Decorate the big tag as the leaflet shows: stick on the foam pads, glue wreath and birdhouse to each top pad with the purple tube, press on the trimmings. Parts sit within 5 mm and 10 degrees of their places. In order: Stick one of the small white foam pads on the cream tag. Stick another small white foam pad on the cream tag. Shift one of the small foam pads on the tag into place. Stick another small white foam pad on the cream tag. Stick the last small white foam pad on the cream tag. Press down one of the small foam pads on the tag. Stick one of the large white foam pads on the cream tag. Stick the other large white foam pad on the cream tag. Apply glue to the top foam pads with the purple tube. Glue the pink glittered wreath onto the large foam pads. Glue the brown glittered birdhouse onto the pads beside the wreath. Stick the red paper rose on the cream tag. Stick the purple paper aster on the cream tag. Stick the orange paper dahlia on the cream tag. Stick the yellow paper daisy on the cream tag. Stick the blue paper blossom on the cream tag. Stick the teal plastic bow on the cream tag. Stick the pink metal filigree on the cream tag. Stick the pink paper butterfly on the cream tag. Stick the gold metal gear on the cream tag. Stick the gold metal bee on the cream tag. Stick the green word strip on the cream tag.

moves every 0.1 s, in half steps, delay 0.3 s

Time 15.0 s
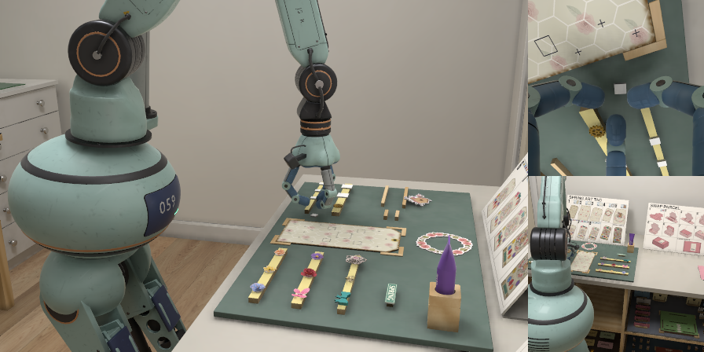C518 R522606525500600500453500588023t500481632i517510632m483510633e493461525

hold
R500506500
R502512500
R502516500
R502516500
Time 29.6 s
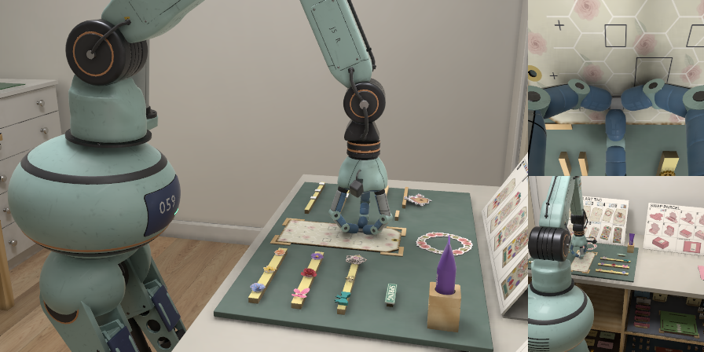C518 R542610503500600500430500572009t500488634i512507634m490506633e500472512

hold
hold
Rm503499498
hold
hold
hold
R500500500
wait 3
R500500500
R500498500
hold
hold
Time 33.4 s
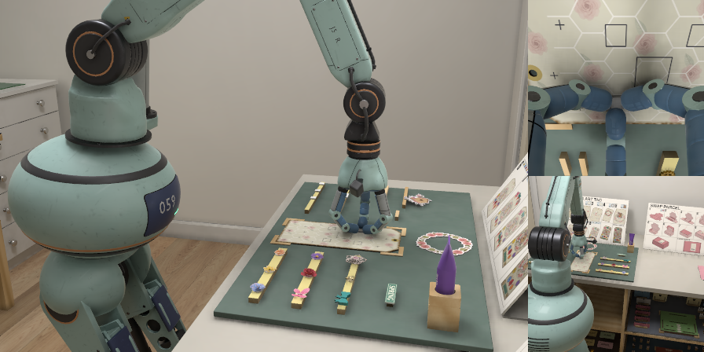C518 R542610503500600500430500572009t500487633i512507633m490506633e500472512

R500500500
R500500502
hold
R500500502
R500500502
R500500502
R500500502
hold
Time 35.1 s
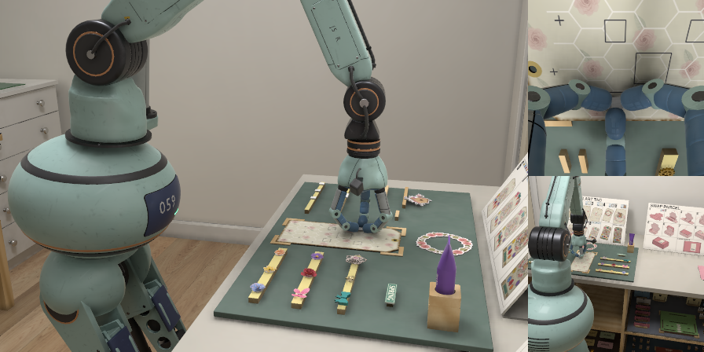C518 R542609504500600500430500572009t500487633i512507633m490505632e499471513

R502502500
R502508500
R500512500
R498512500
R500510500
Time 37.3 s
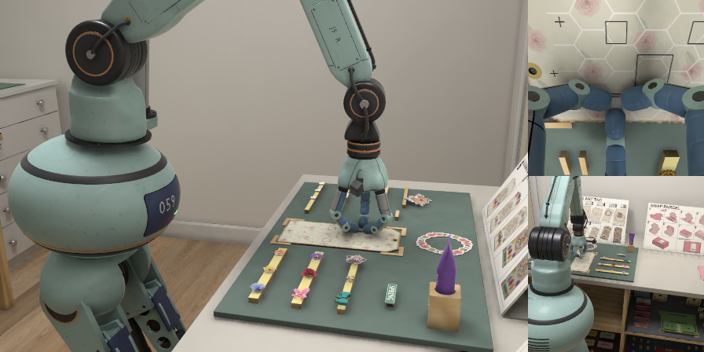C518 R542610504500600500430500572009t500487633i512507633m490505632e500472512

R500502498
hold
R500500496
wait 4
Rt500503498i496496497m504497496
Rt500501499i499499499m501499499
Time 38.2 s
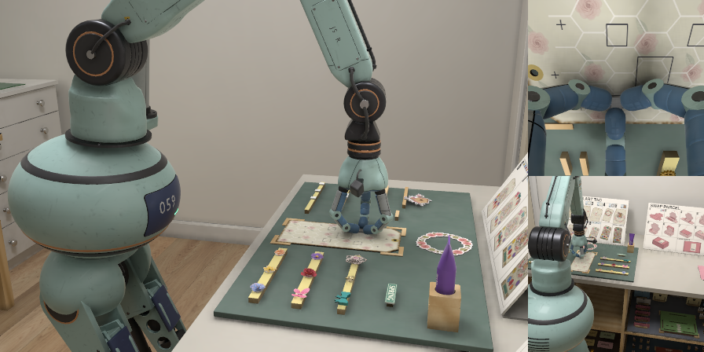C518 R542610503500600500430500572009t500487633i512506633m490505633e500472512

Rt500499500i501501500m499501500
R500498500t500497500i503502500m497502500
R500494500t500494500i505503500m495503500
R498492500i505503500m494504500
R500494500i503502500
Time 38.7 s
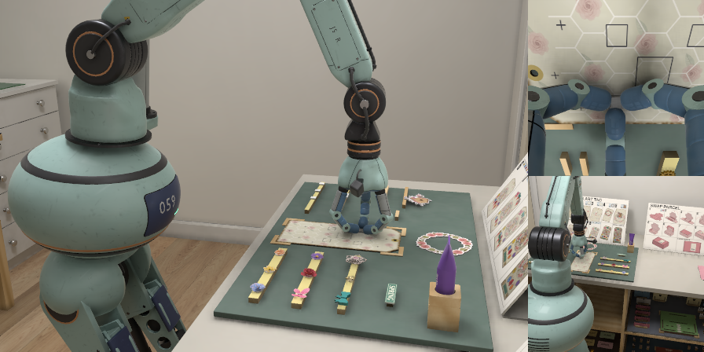C518 R542610503500600500430500572013t500485633i513507633m488506632e500472512

hold
hold
hold
R497490506500504500500
R491482515500508500500
R485478530500520500500
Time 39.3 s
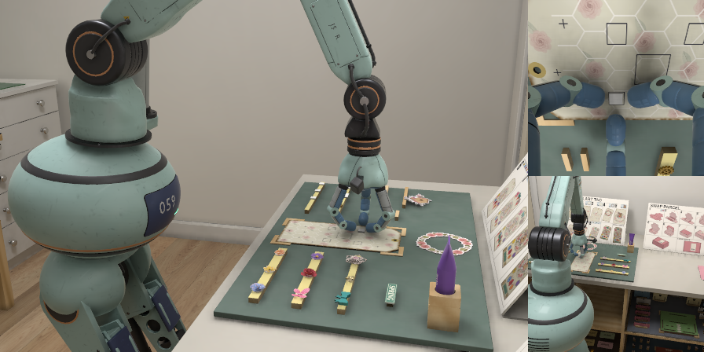C518 R542609503500600500430500572023t500481633i517510633m483510632e499471512

R480480542500530500500
R479484550500536500500
R477488551500536500500
R475490549502536502500
R475492551502536500500
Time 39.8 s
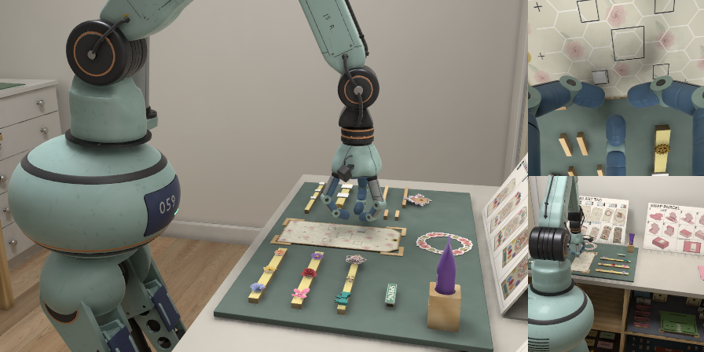C518 R538604512500600500447501585023t500481633i517510633m483510632e496465518

R477494553500536500500
R477496553500536502500
R475496553502536502500
R475498551502536500500
R475500551500536500500
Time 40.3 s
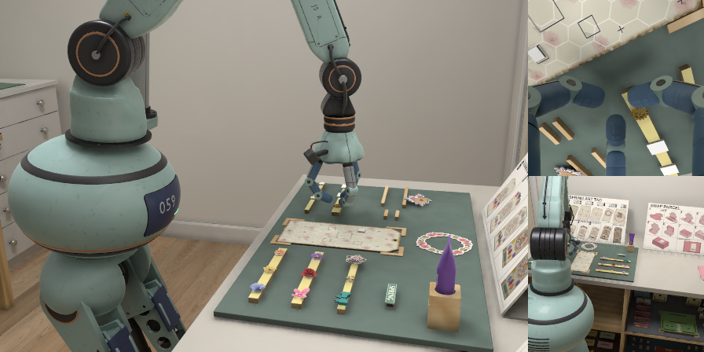C518 R532602526500600499478501598023t500481633i517510633m483510632e493461525

R475502553500538500500
R477504553502538500500
R479506548502534500500
R482510538500526500500
R488514525500516502500
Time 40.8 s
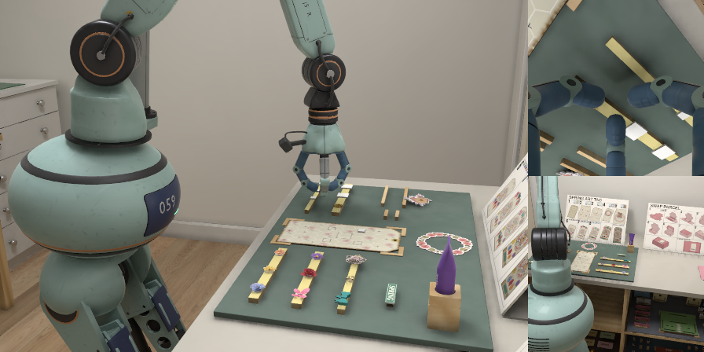C518 R525602540500600500513500599023t500481633i517510633m483510632e491459534

R493510513502508502500
hold
hold
hold
R500506500
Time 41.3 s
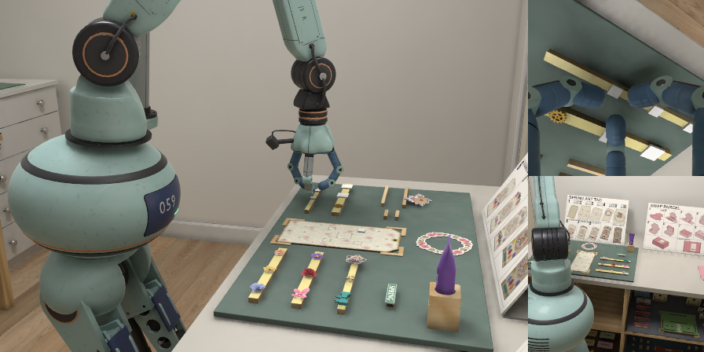C518 R522604546500600500527500596023t500481633i517510633m483510632e491460537

R502512498
R502516498
R502516498
R500514500
R500510500
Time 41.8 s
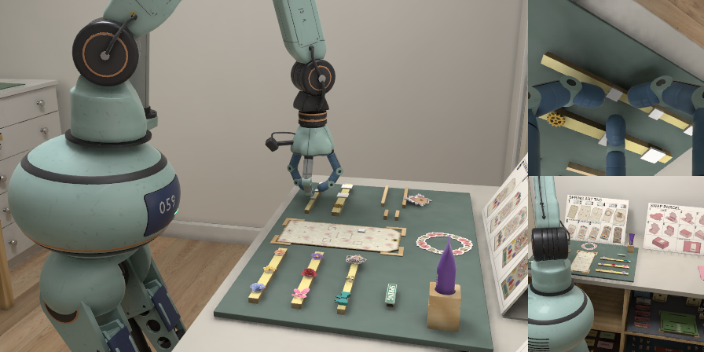C518 R523606546500600500527500596023t500481633i517510633m483510632e493462537

R500506500
R500504500
hold
hold
Rt500505500i495497500m504498500
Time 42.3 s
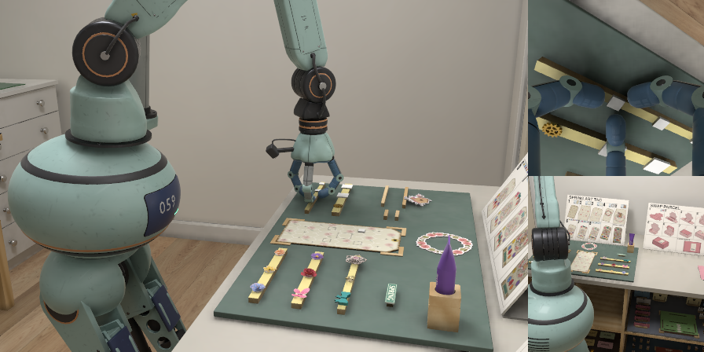C518 R523609546500600500527500596023t500481633i517510633m483510632e495464538

hold
Rt500505500i495497500m504498500
Rt500504500i495497499m504498500
Rt500504500i495497499m504498500
Rt500504500i495497500m499500500
Rt500502500i500500499m499500500
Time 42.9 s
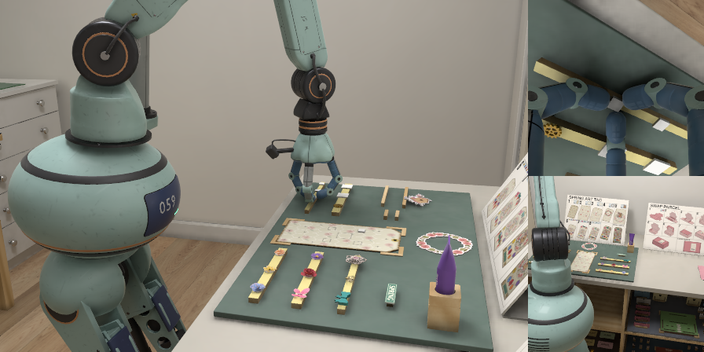C518 R523609546500600500527500596011t500487633i511506633m487507633e495464538

Rt500501498i497499497m504498497
Ri497498497m504498498
hold
Rt500501500
hold
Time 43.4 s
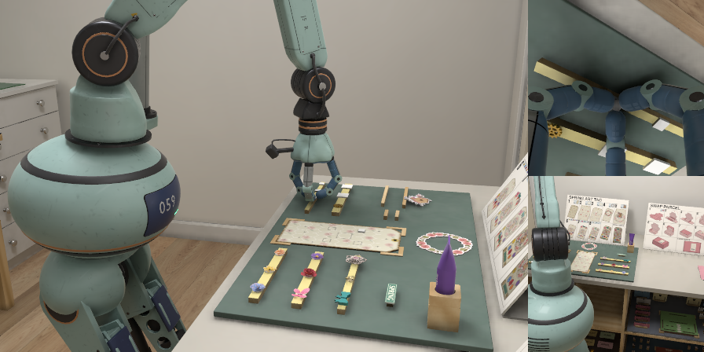C518 R523609546500600500527500596009t500489632i510506633m487507633e495464538

hold
R500498500
R502494498
R503488490
R506482477
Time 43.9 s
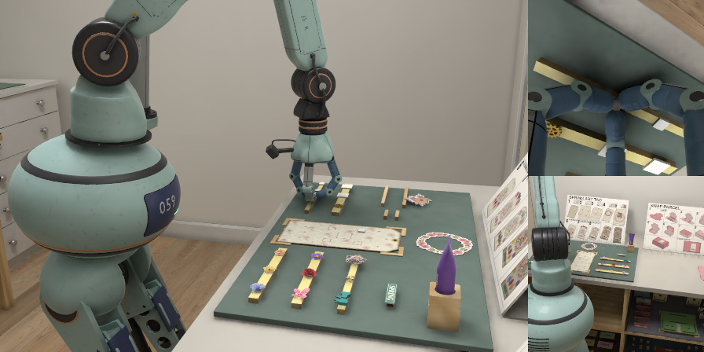C518 R523609546500600500527500596009t500489632i511505633m487507633e495464538

R513480450
R521482428
R527486409
R529492403498500500500
R528498399
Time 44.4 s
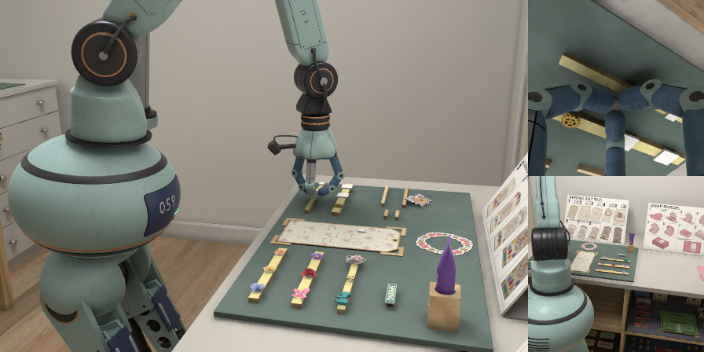C518 R525604536500600501527499596009t500489632i510505633m487507633e493461531

R528502401
R530504399
R528506401
R525512409
R522514421
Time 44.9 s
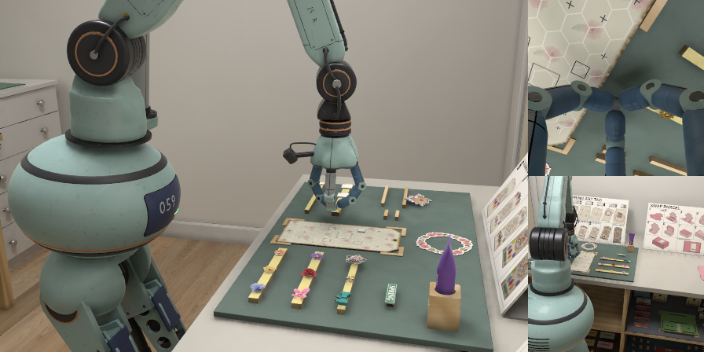C518 R533604509500600501527500596009t500489632i510505633m487507633e494464515

R517516444
R509516469
R503510488
hold
hold
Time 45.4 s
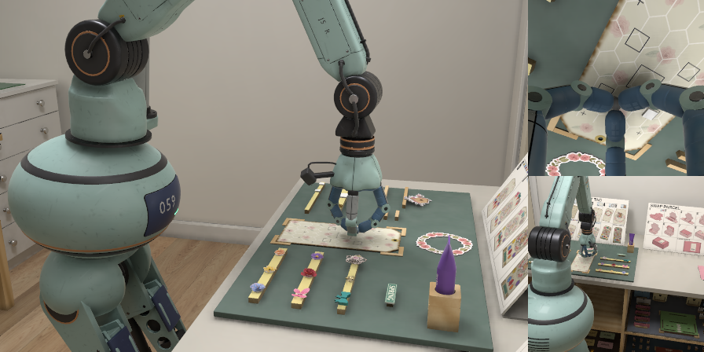C518 R538607491500600500527500596009t500489632i510505633m487507633e496470505

R500506502
R500512502m504499498
R500512502
R502510500
R500510500
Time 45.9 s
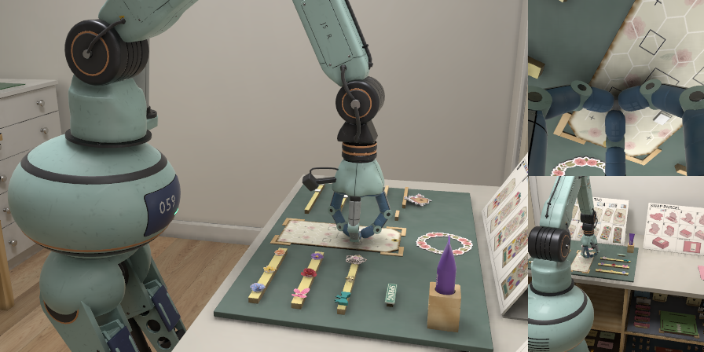C518 R538609490500600500527500596009t500489632i510505633m487507633e497471505

R500510500
Ri496499497
Rm505498498
Rt500502499i495498497m505497497
hold
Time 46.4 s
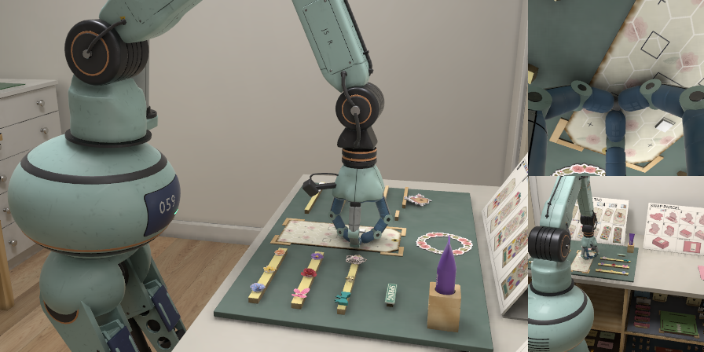C518 R538611490500600500527500596009t500489632i511505632m487507632e498472504

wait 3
R498504500
R498502500
R498500500
R498500498
hold
R500502498
R500502498
hold
hold
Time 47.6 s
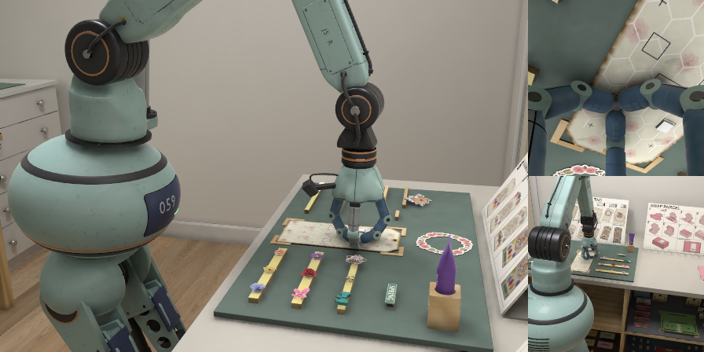C518 R538611490500600500527500596009t500489632i511505632m487507632e498472504

Ri496499498m504497498
R500500500t500501500i499500499m501499499
Rt500499500i501501500m499501500
Rt500497500i503501500m497502500
R500500500
Ri502501500m499500500
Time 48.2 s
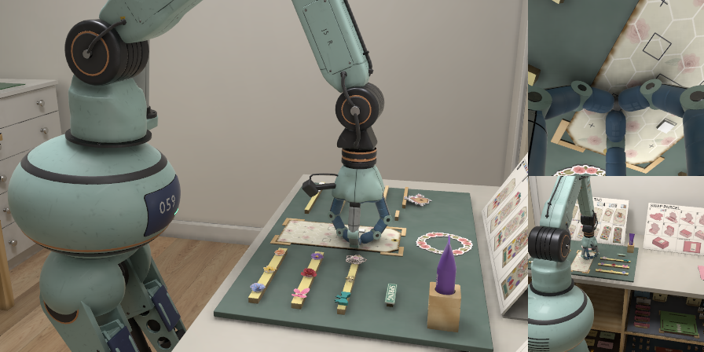C518 R538611490500600500527500596009t500489632i511505632m487507632e498472504

Rm501499500
R500498500
R500496500
R500494500
R500494500
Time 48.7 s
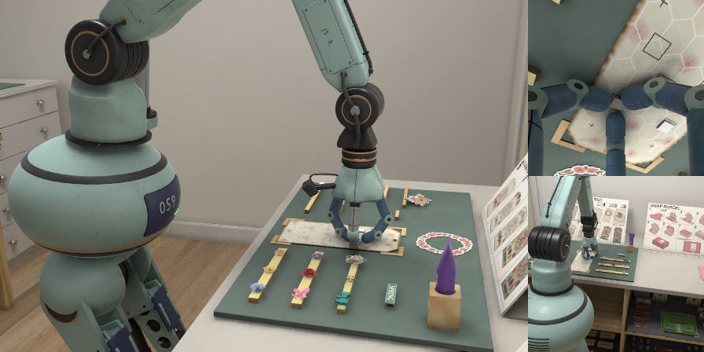C518 R538610490500600500527500596014t500486632i513506632m486508632e498472504

hold
hold
hold
hold
hold
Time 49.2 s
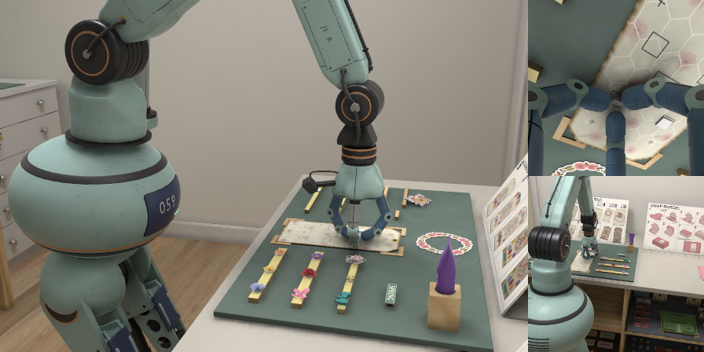C518 R538609490500600500527500596013t500486632i513506632m486508632e497471504

hold
Rt500504501i496499500m504498500
hold
Rt500504500i496498500m504498500
Rt500505500i496498500m504498500
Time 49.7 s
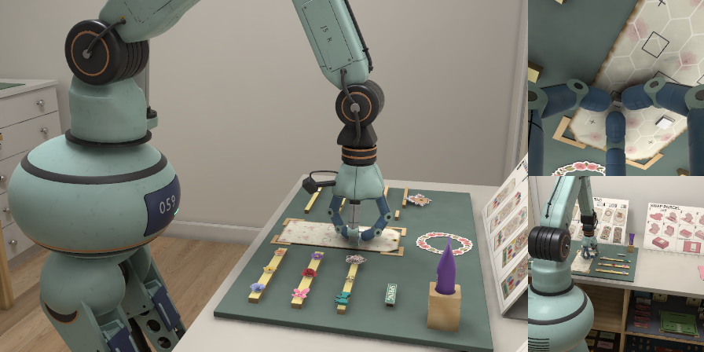C518 R538609490500600500527500596010t500488632i512506632m488507632e497471504

Ri498499500m502499500
Rt500501499i498499498m501499499
Rt500502496i494497495m504497496
Rt500505495i491495493m507496494
Rt500502498i496498497m503499498
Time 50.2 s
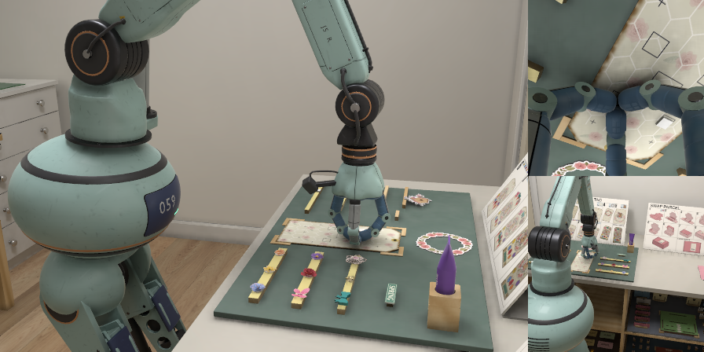C518 R538609490500600500527500596004t500492633i510506634m491505632e497471504

Rm501500501
Rt500503498i495497496m502498500
R500502500m503498499
R500504500t500504497i494497495
R500508500t500505497i493496495m504497498
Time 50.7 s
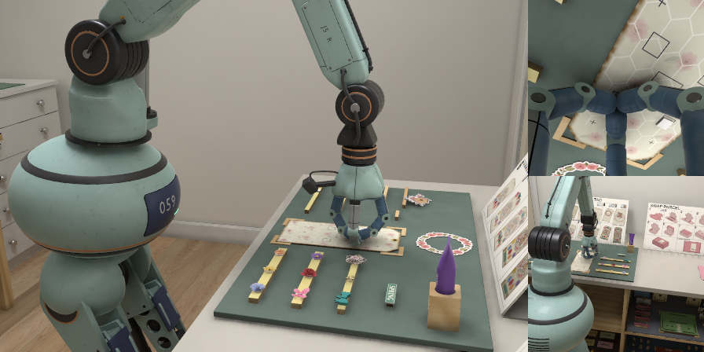C518 R538609490500600500527500596001t500492632i508505632m493504629e497471504

R500510500
R500508500t500506496i492495493m506497497
Rt500503498i495498497m503498500
Ri496498498m502499501
hold
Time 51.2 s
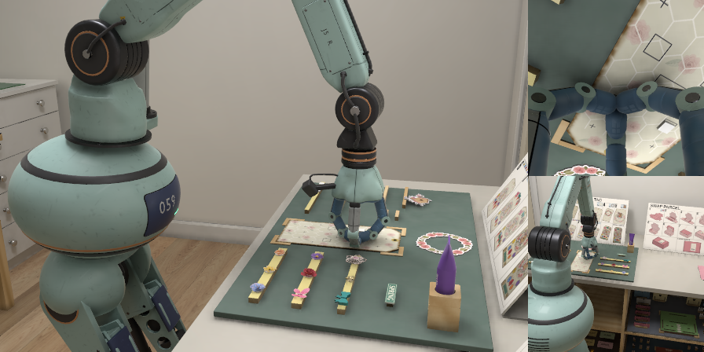C518 R538611490500600500527500596000t500492632i508504632m494504629e498472504

hold
hold
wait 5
R500500500t500502499i497499498m501499501
R500494500t500498500i501501499m497501502
R500494500t500493500i506504499m493504502
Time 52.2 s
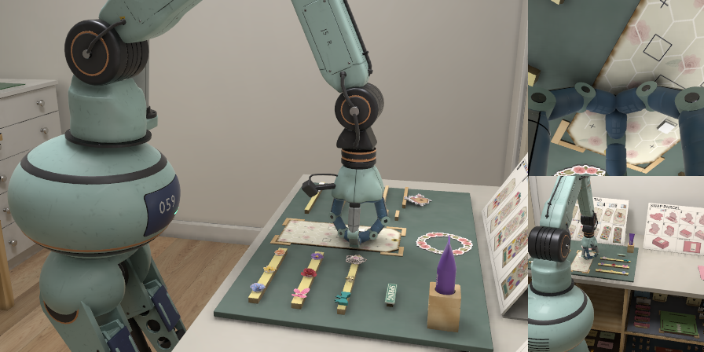C518 R538611490500600500527500596000t500492632i508504632m494504629e498472504

R500494502t500491501i507505500m491505503
Ri507504501m492505503
Ri505503500m496502501
Rt500499500i503502500
R500502500
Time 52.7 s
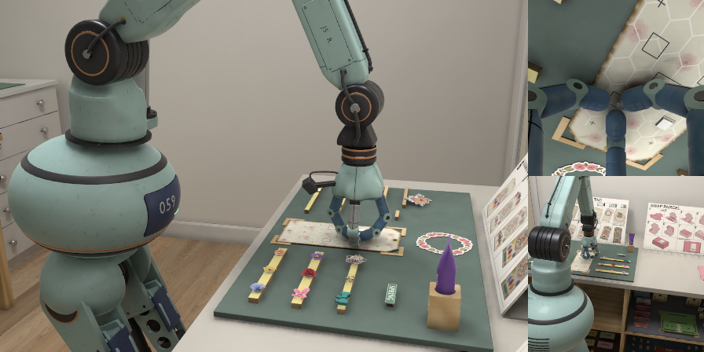C518 R538609490500600500527500596018t500483633i515509633m485509633e497471504

R500504500
R500504502
R500504504
R500504504i499499500
hold
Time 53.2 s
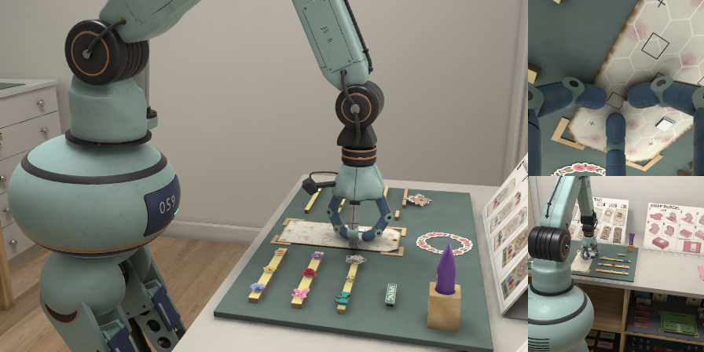C518 R538610490500600500527500596020t500483633i517510632m485509633e497472504

hold
Ri499499501
hold
Ri499500500
Ri499500500
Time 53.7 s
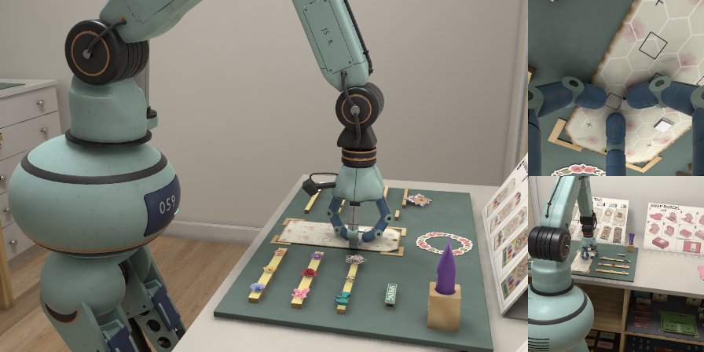C518 R538610491500600500527500596020t500482633i516509633m485509633e498472505

hold
hold
hold
hold
hold
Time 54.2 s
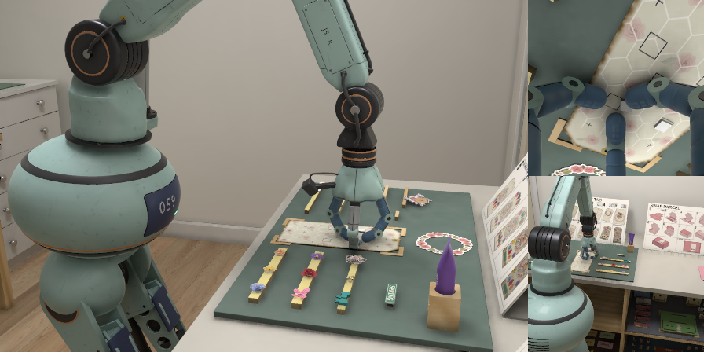C518 R538610491500600500527500596019t500482633i515509633m485509633e498472505

hold
hold
Ri500500499
hold
R502500504
Ri501500500
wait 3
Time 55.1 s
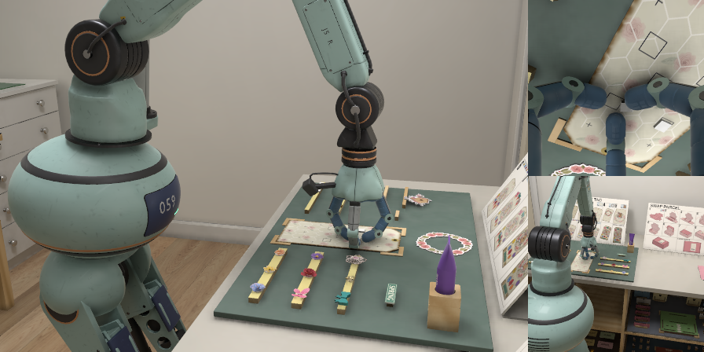C518 R538610491500600500527500596019t500482633i515509632m485509633e498472505

Ri500500501
hold
hold
hold
hold
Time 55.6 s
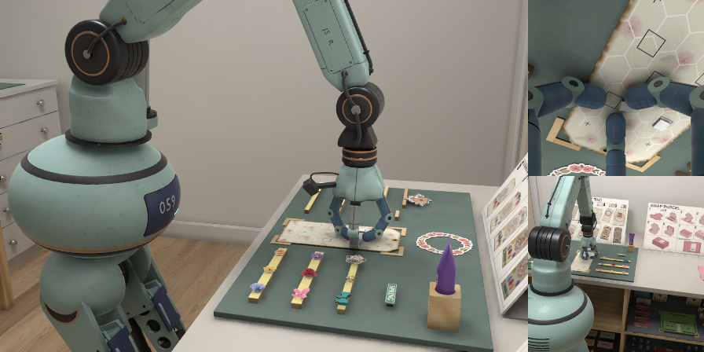C518 R538610491500600500527500596019t500482633i515509633m485509633e498472505

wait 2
Ri500501500
hold
R500500502
hold
R500500502
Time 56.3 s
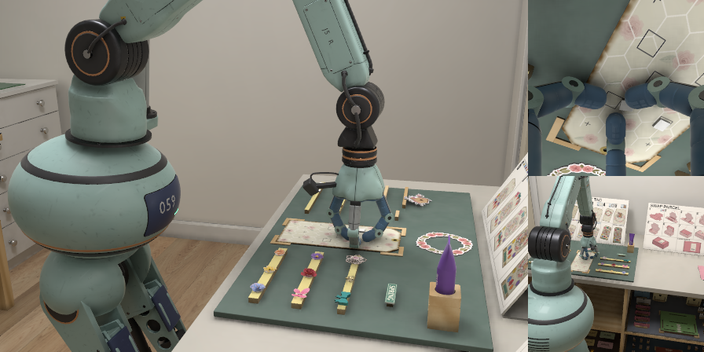C518 R538610491500600500527500596019t500482633i515509633m485509633e498472505

hold
hold
Ri500499500
hold
hold
